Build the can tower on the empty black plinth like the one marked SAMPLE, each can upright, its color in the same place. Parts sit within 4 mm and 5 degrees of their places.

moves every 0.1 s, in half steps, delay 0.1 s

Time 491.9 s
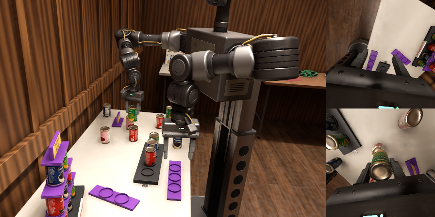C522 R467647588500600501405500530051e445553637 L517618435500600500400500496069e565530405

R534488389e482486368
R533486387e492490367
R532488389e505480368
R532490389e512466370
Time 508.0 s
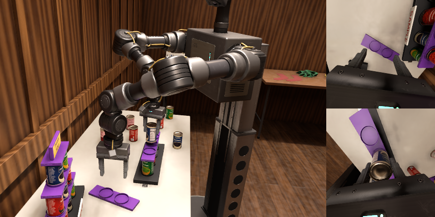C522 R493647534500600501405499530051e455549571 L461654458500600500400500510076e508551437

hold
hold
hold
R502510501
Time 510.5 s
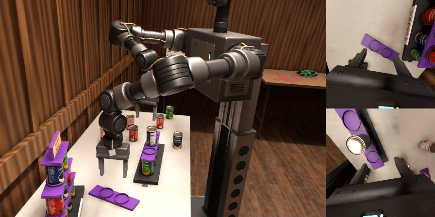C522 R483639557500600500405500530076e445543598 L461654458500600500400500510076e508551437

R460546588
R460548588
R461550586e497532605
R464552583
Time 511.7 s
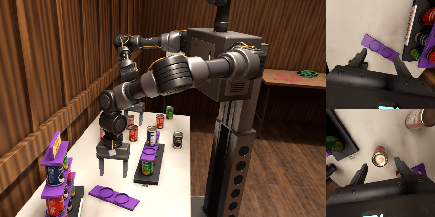C522 R466664592500600500405500530076e446562639 L461654458500600500400500510076e508551437

hold
R501512498
R499530498
R501548498
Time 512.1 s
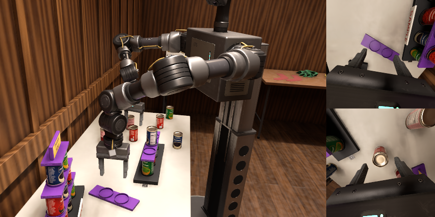C522 R467665591500600500405500530076e446564638 L461654458500600500400500510076e508551437

R500560500
R500558500e505536491
R500546500500504500500
R500530500500504500460
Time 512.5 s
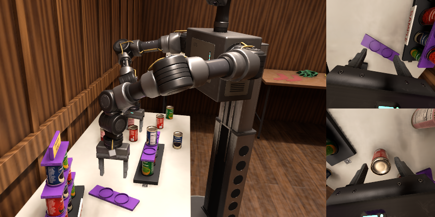C522 R466676591500600500405500530076e447571636 L461654458500600500400500510076e508551437

R502516501500500500460
R500506500500496500460
R500502500500496500460
R500502500500498500490
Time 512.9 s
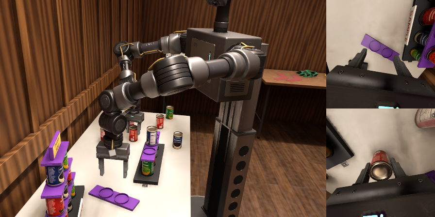C522 R467678591500600500405500530051e447572636 L461654458500600500400500510076e508551437

R500502500500500500490
R501488498500500500490
R499464496
R493442479
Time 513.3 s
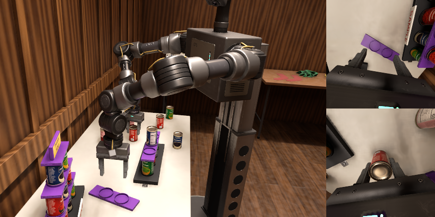C522 R467677591500600500405500530051e446570636 L461654458500600500400500510076e508551437

R487426457
R482428432
R475440412
R474458401e489460407
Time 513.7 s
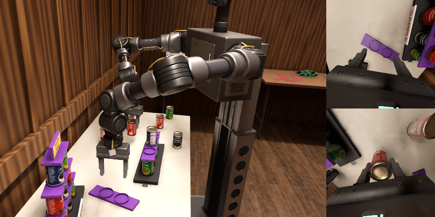C522 R464663581500600500405500530051e444560626 L461654458500600499400500510076e508551437

R471468398
R470474396
R472478394
R475478393
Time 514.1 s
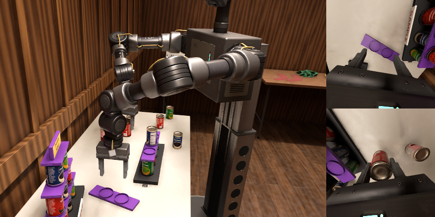C522 R458656560500600501405500530051e444556607 L461654458500600500400500510076e508551437

R481478393
R494476392
R509476395
R533476401
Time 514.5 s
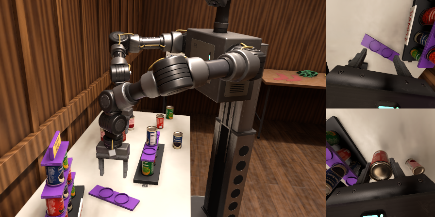C522 R456651538500600501405500530051e448554588 L461654458500600500400500510076e508551437

R560478415
R581480434
R597484453e530490440 Le498498499
R603486467e528492446 Le498498499
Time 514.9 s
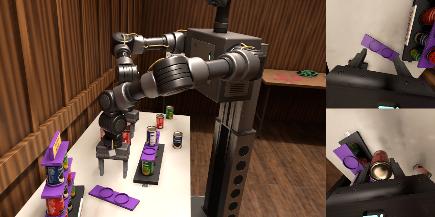C522 R469647522500600501405500530051e454552573 L461654458500600500400500510076e508551437

R608488473e531496444
R594496477
R570506483
R543512489
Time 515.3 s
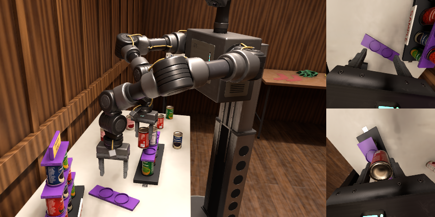C522 R489645517499600500405499530051e461553563 L461654458500600500400500510076e508551437

R520514497
hold
hold
R500502500
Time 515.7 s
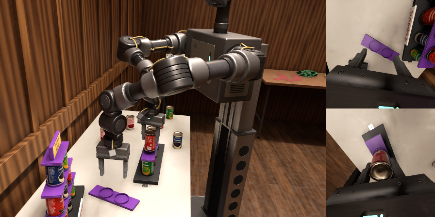C522 R492647516500600501405500530051e462554562 L461654458500600500400500510076e508551437

hold
hold
R499508502
R498514501
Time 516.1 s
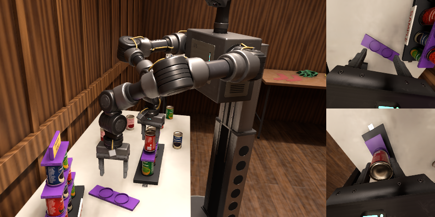C522 R492648516500600501405500530051e462555562 L461654458500600500400500510076e508551437

R498520501
R500522500
R502516501
hold
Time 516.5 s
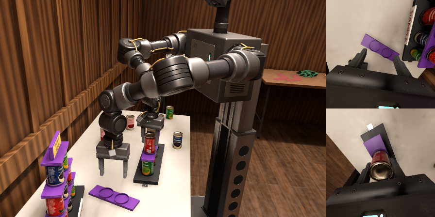C522 R492651516500600501405500530051e462558562 L461654458500600500400500510076e508551437

hold
hold
R499504502500502500518
hold
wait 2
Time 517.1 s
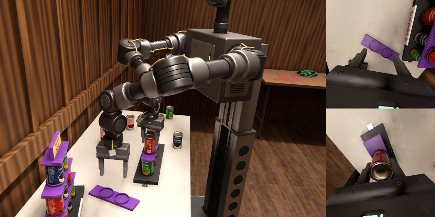C522 R492651516500600501405500531062e462558562 L461654458500600500400500510076e508551437

hold
hold
R500496500
R500472500
R499446502
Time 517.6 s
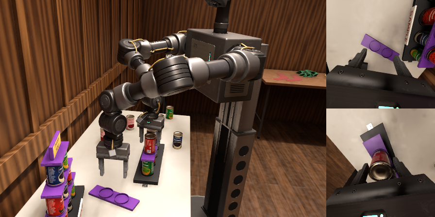C522 R492651516500600501405500531069e462556562 L461654458500600500400500510076e508551437

R497428518e492420512
R493426538e483412529
R486444565e473420551
R481470586e469440564
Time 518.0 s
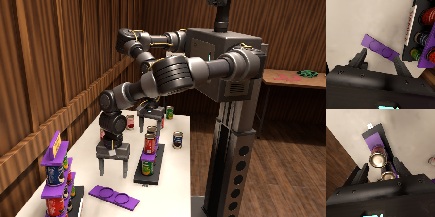C522 R491636521499600500405499531069e458541567 L461654457500600500400500510076e508551437

R476486597e464462575
R478498600e462484581
R478506600e464498583
R481512596e465502586
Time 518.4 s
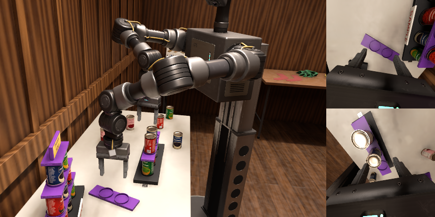C522 R486634541500600500405500531069e451536583 L461654458500600500400500510076e508551437

R482522591e471512579
R483530580e478522569
R488536557e484526548
R493538533
